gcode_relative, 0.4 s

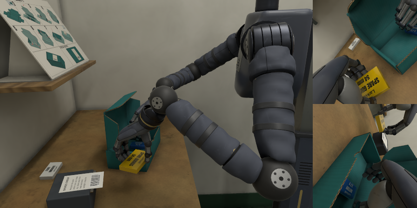R 498 73 70, 51 0 -86, 0 100 0, 57, tips 15 11 124, 21 82 126, 4 83 125, -13 84 122, -27 86 109. L 426 313 110, 0 0 -100, -98 17 0, 53, tips 15 -10 125, 21 -77 125, 4 -78 125, -13 -77 122, -27 -75 109. Base. Camera 186 918 487, 25 -92 -31, -97 -26 -4

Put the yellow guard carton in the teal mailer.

T1 G91 G1 X-20.7 Y-8.6 Z35.8 A0.9 B10.5 C-5.0 S57.7
T2 G91 G1 X1.1 Y-11.8 Z1.7 A0.0 B0.0 C0.5 S37.8
T2 M100 (thumb) 0.8 -0.9 0.0
T2 M100 (ring) 1.0 1.1 -0.5
